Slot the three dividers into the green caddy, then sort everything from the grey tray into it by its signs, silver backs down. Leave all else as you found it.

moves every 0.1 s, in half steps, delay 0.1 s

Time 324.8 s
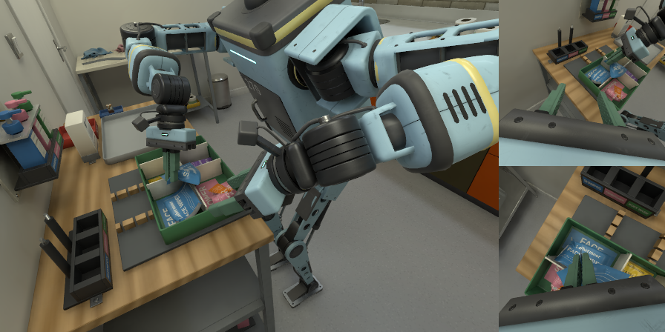C536 R441604378485590460406499533005e414539467 L481579334424557531537499593060e596528332

R499538452
R499534462
R499528473
R499524478
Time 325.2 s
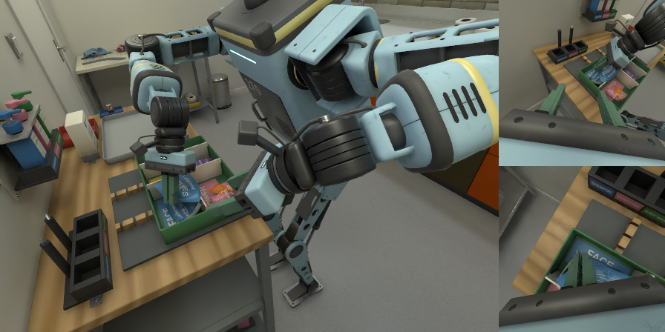C536 R440613368485591460406499533005e419546458 L481579334424557531537499593060e596528332

R500524480
R499522482
R501520483498500499510e510508487
R500512489
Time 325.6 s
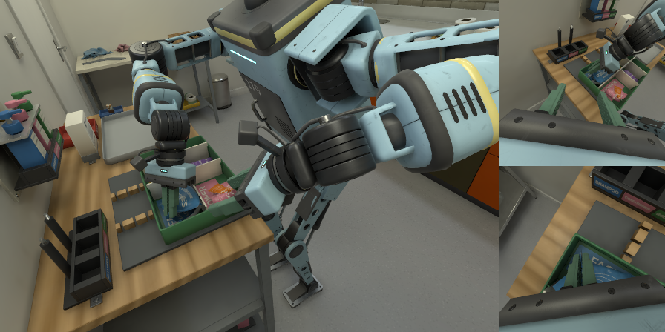C536 R440618363485590460406499533005e421550455 L481579334424557531537499593060e596528332

R499502497500500500500
hold
hold
hold
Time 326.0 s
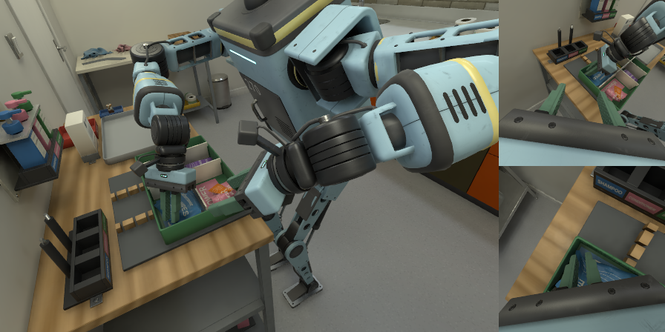C536 R440620362485590460406500533015e422551454 L481579335424557531537499593060e596528332

R500496500
R500482500
R500462504
R503440519
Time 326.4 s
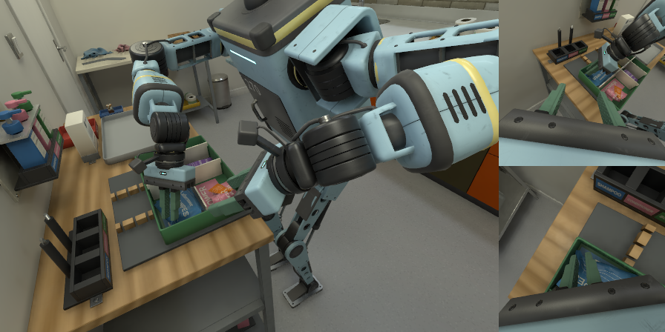C536 R440617362485590459406500533015e422550454 L481579334424557531537499593060e596528332

R507428534503504499508
R527446542505516498500
R547470547506526496510
R557488545507532494500
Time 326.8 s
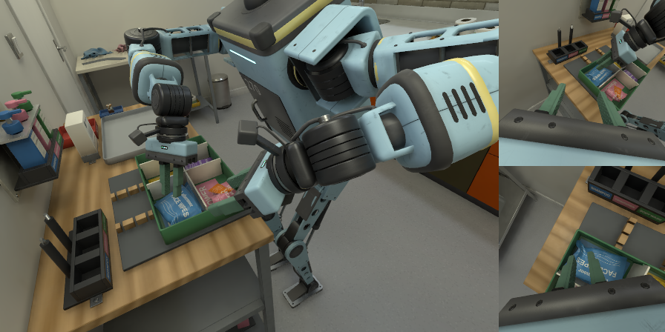C536 R444604369483591463409500541029e420541457 L481579335424557531537499593060e596528332

R556494542510534493508e517482481
R558498543510534493500e517484481
R558500543509532495508e517488481
R556500542510532493500
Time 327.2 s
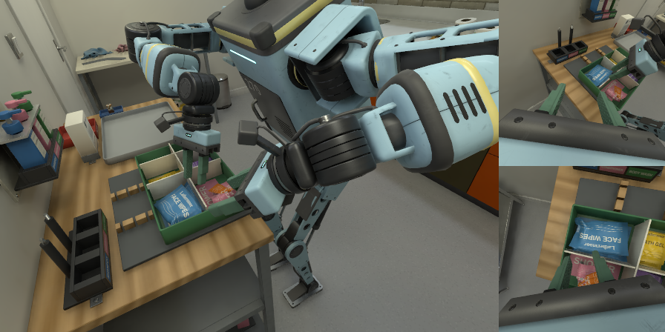C536 R457603379480594473422501563045e422537455 L481579334424557531537499593060e596528332

R553498538508530492503
R542498529506524496500
R529500519505516498500
R513500510503508499500
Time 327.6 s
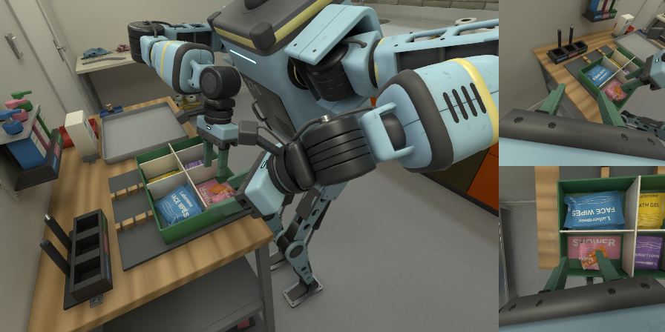C536 R468603386478596482436500577050e426536450 L481579335424557531537499593060e596528332

hold
R500500500
hold
hold
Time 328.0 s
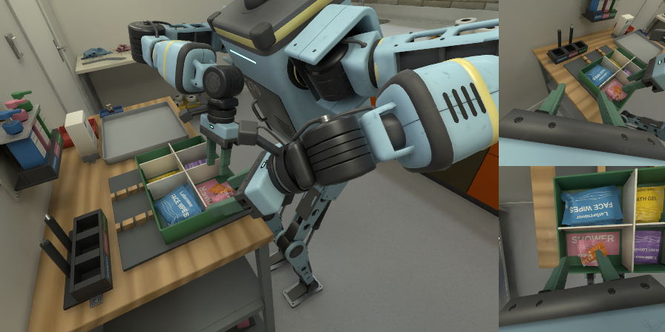C536 R469603387478596483438500578050e427536450 L481579335424557531537499593060e596528332

hold
hold
hold
hold
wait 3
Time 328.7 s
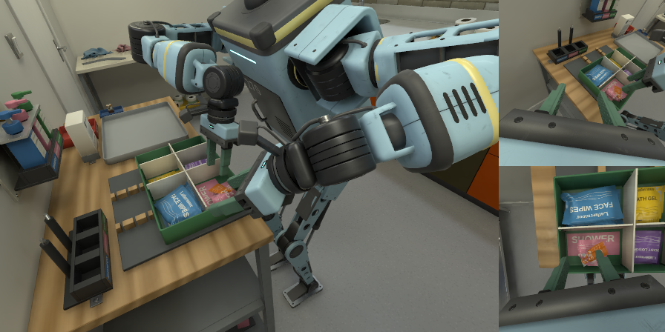C536 R469603387478596483438500578050e427536450 L481579335424557531537499593060e596528332

hold
hold
hold
hold
hold
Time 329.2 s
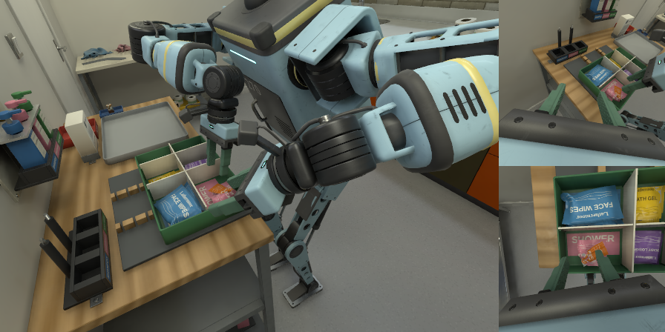C536 R469603387478596483438500578050e427536450 L481579335424557531537499593060e596528332

hold
hold
hold
hold
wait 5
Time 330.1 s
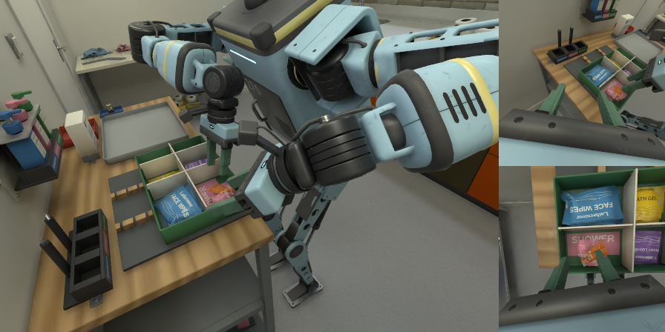C536 R469603387478596483438500578050e427536450 L481579335424557531537499593060e596528332

hold
hold
hold
hold
hold
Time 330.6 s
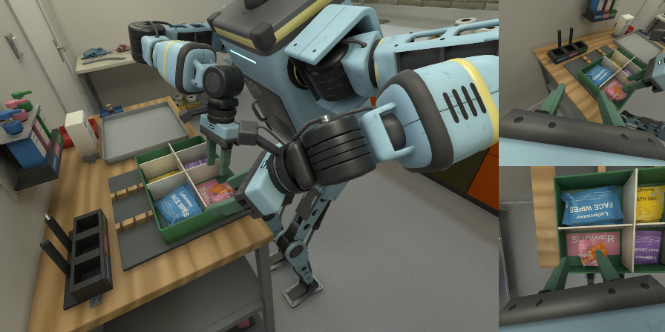C536 R469603387478596483438500578050e427536450 L481579335424557531537499593060e596528332

hold
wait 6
R498518495501500498496
R493536490501500498490
R490548487
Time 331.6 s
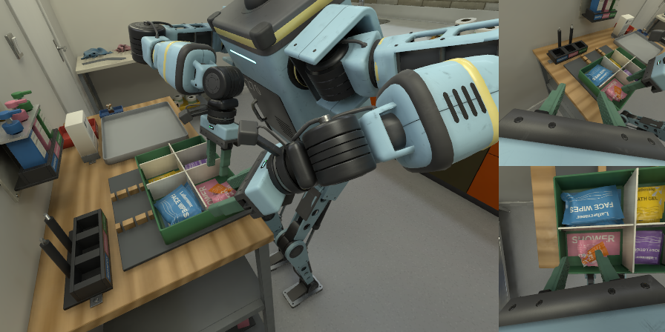C536 R469604387479596483438500578046e427537449 L481579335424557531537499593060e596528332

R489552484500500500496
R491552485
R494546489
R496538494
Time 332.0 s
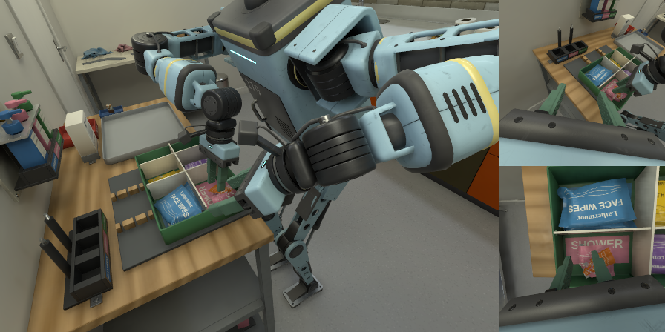C536 R466615384479596483438500578036e428544448 L481579335424557531537499593060e596528332

R497532497
R496528498
R498526499
R498524499
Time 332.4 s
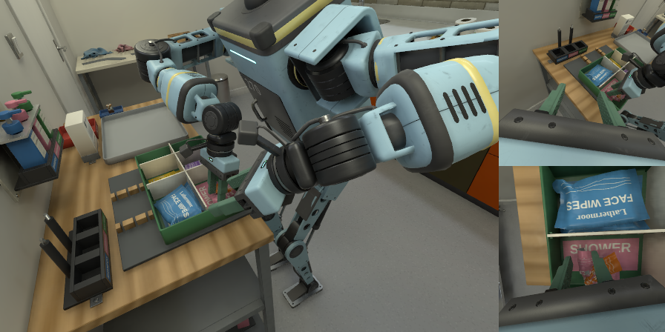C536 R465623383479596483438500578036e428548447 L481579335424557531537499593060e596528332

R498522499
R500512500
hold
R500500500
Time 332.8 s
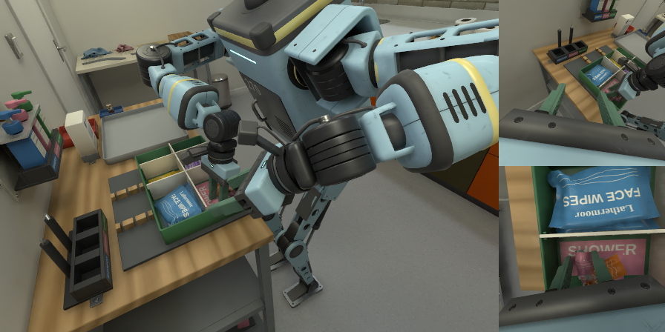C536 R465627382479596483438500578036e429551447 L481579334424557531537499593060e596528332

R500500500500502500464
hold
hold
hold
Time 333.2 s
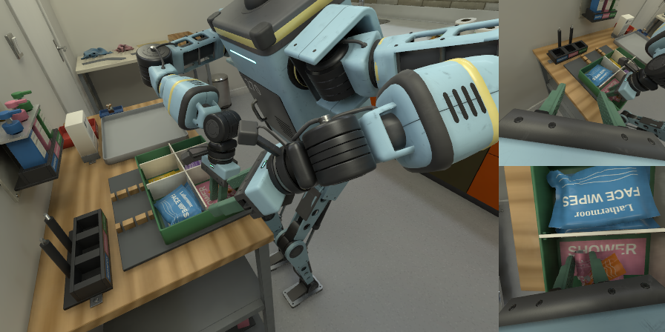C536 R465627382479596483439500579021e429551447 L481579335424557531537499593060e596528332

hold
hold
hold
hold
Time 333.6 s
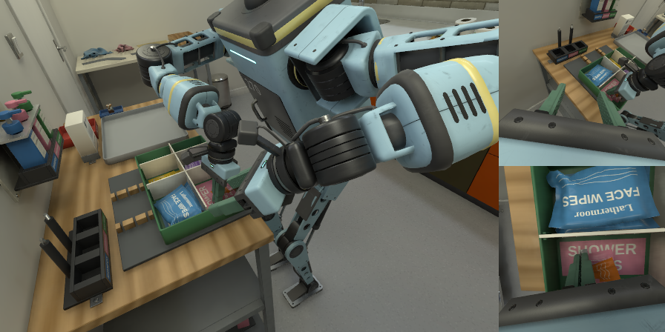C536 R465627382479596484439500579002e429551447 L481579335424557531537499593060e596528332

hold
R497484501
R497466503e493474506
R495450507e492464508
